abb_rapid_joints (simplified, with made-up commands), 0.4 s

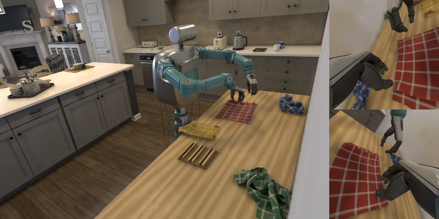R joints 79 33 -83 97 72 -53 8, 505 -45 986, 0 0 -100, 54 84 0, 29, tips 15 25 124, 21 69 125, 4 69 125. L joints 79 44 -82 94 74 -51 6, 549 154 983, 1 1 -100, -71 70 0, 29, tips 15 -25 124, 21 -68 125, 4 -69 126. Torso joints 355. Base. Camera 928 -1404 1616, -56 71 -43, 81 58 -11
T_ROB_R: MoveAbsJ [79.4,32.6,-82.7,97.4,71.8,-53.5,7.7], v10, fine, tool0;
T_ROB_R: g_MoveTo 28.9;
T_ROB_R: Set_thumb [14.7,25.0,124.0];
T_ROB_R: Set_index [21.3,68.8,125.4];
T_ROB_R: Set_middle [4.1,68.9,125.5];
T_ROB_L: MoveAbsJ [79.4,43.9,-81.8,93.9,74.4,-51.2,5.9], v10, fine, tool0;
T_ROB_L: g_MoveTo 28.8;
T_ROB_L: Set_thumb [15.3,-24.7,124.5];
T_ROB_L: Set_index [21.3,-68.5,125.2];
T_ROB_L: Set_middle [4.1,-68.5,125.5];
Set_torso [355.3];
Set_base [0.0,0.0,0.0];

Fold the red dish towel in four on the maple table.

T_ROB_R: MoveAbsJ [79.6,32.8,-82.4,100.6,79.6,-54.6,-4.6], v100, fine, tool0;
T_ROB_R: g_MoveTo 28.6;
T_ROB_R: Set_thumb [14.7,25.1,124.0];
T_ROB_R: Set_index [21.3,69.4,125.4];
T_ROB_R: Set_middle [4.1,69.3,125.5];
T_ROB_L: MoveAbsJ [79.6,41.6,-80.0,90.0,86.8,-53.4,-14.8], v60, fine, tool0;
T_ROB_L: Set_thumb [15.3,-24.8,124.5];
T_ROB_L: Set_middle [4.1,-68.9,125.5];
